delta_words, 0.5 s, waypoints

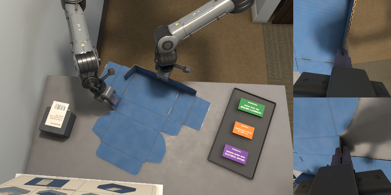R -216 1059 372, 30 94 -15, -85 34 41, 7. L 29 1042 475, 0 100 0, 44 0 90, 2. Base. Camera 1903, -5 94 34, 100 6 0

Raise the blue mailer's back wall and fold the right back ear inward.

R right 5 up 4 away 7 tipnear 2 ccw 1 tipleft 3 close 1 L right 1 down 2 away 2 cw 1 open 1 B500500500
